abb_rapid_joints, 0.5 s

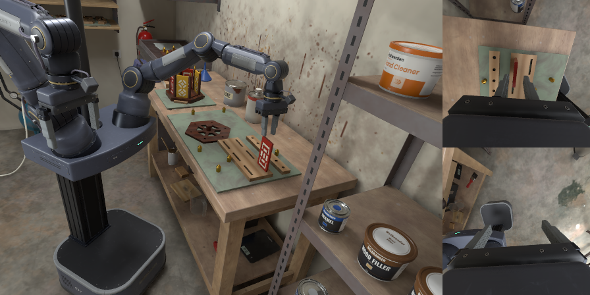R joints 9 -7 4 102 -20 84 -4, 331 -331 1187, 0 0 -100, 0 -100 0, 110. L joints 4 55 20 43 -33 81 -27, 666 211 1069, 10 -9 -99, -61 -79 1, 30. Torso joints 576. Base. Camera 897 -729 1546, -35 79 -51, 89 45 10
T_ROB_R: MoveAbsJ [9.2,-7.2,3.5,101.7,-19.6,83.7,-3.7], vmax, fine, tool0;
T_ROB_R: g_MoveTo 110.0;
T_ROB_L: MoveAbsJ [4.5,54.5,20.4,43.3,-32.6,81.0,-26.9], vmax, fine, tool0;
T_ROB_L: g_MoveTo 30.1;
Set_torso [576.1];
Set_base [0.0,0.0,0.0];

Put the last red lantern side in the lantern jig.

T_ROB_L: MoveAbsJ [4.2,56.2,20.1,42.1,-33.0,80.1,-27.6], vmax, fine, tool0;
